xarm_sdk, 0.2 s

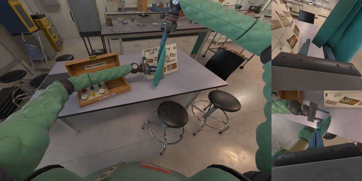R 801 -185 401, -5 20 -98, 64 -74 -19, 2. L 836 -188 176, 21 -96 -17, -98 -22 0, 44. Base. Head 0 46. Camera 146 -2 624, 69 0 -72, 0 -100 0
right.set_servo_cartesian([801.5, -184.8, 401.3, -169.2, -5.1, 40.0])
right.set_gripper_position(16)
left.set_servo_cartesian([836.2, -187.5, 176.1, 179.4, -80.1, -76.8])
left.set_gripper_position(338)
base.move(0.0, 0.0, 0.0)
head.move(-0.1, 45.7)

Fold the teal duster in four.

right.set_servo_cartesian([801.5, -185.0, 401.4, -169.2, -5.1, 40.1])
right.set_gripper_position(3)
left.set_servo_cartesian([837.9, -196.5, 175.9, 179.5, -80.1, -76.8])
base.move(0.0, -0.2, 0.0)
